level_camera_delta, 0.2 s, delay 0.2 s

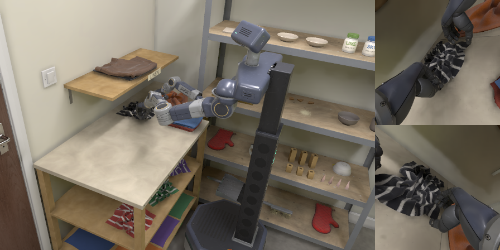R -150 988 1930, -8 100 3, -88 -8 46, 42, tips 14 18 124, 22 76 126, 3 73 126, -13 74 122, -28 75 110. L -199 989 1762, -5 100 8, 58 10 -81, 0, tips 12 -48 122, 21 -45 124, 2 -49 127, -12 -47 122, -28 -49 109. Base. Camera 1837, 4 50 86, 100 -7 0

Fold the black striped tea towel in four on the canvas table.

R493501510499500498505t501499500i500502499m500505499r500503500l501505499 L500500500t508471482i497518490m504512493r500499500l500500500 B500500500
